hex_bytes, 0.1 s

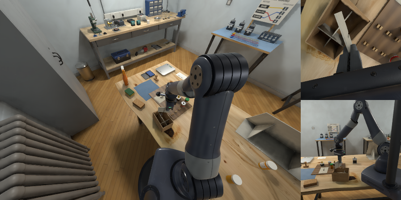R 130 643 407, 0 100 0, 8 0 100, 2. Base. Camera 810, 0 79 61, 100 0 0

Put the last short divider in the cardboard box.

8377DA8187FC808785FF3800800800
